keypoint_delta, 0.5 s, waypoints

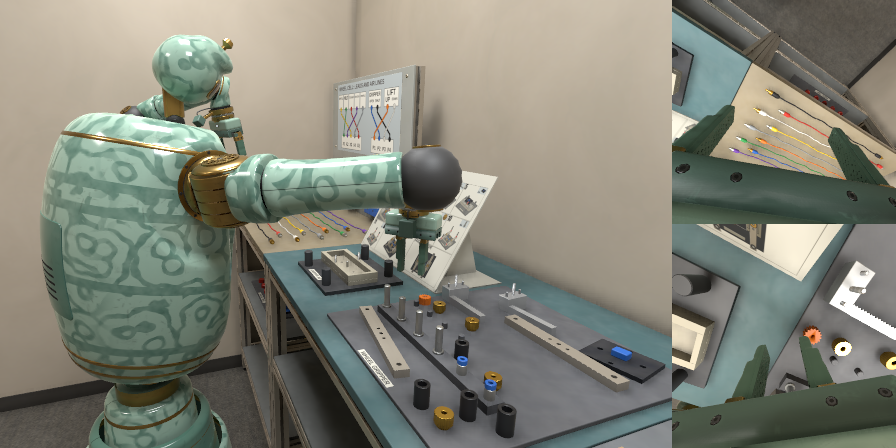R 165 309 874, 0 100 1, 87 0 -50, 36. L -305 115 1269, 16 98 13, -65 1 76, 110. Base. Camera 388, 0 24 97, 100 0 0

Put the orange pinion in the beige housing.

R527525470505501506494500491 L500500500500500500500500500
